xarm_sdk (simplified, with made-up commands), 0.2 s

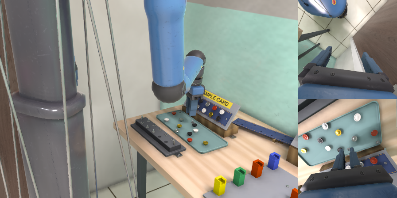R 474 -208 61, -1 0 -100, 75 66 0, 19. L 372 341 136, 0 0 -100, 5 100 0, 94. Base. Camera -652 -490 617, 84 36 -40, 40 -92 2
right.set_servo_cartesian([474.2, -207.5, 60.7, -179.8, -0.5, 131.3])
right.set_gripper_position(167)
left.set_servo_cartesian([371.7, 341.2, 136.4, -179.8, 0.2, 177.2])
left.set_gripper_position(850)
base.move(0.0, 0.0, 0.0)

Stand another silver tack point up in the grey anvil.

right.set_servo_cartesian([480.8, -210.6, 47.4, -180.1, 0.1, 130.1])
left.set_servo_cartesian([371.4, 341.3, 136.5, -179.8, 0.2, 177.2])
